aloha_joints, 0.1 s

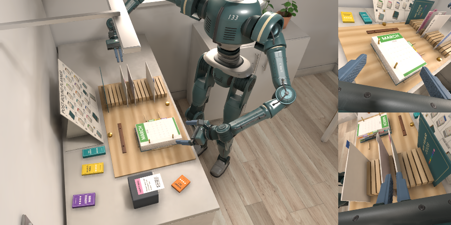R joints 35 89 -63 85 -30 53 -94, 414 -445 197, 39 65 -65, 84 -54 -4, 9. L joints 51 45 -72 72 136 -45 97, 548 146 149, 24 -85 -46, -95 -30 7, 110. Torso joints 490. Base. Camera 1266 677 1199, -53 -46 -72, -67 74 2
[0.894, 0.781, -1.253, 1.257, 2.366, -0.785, 1.689, 1.00, 0.604, 1.555, -1.092, 1.481, -0.520, 0.932, -1.644, 0.08, 0.490, 0.000, 0.000, 0.000]

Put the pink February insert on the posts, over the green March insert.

[0.894, 0.780, -1.253, 1.257, 2.366, -0.786, 1.688, 1.00, 0.550, 1.523, -1.124, 1.365, -0.400, 0.961, -1.859, 0.09, 0.490, 0.000, 0.000, 0.000]
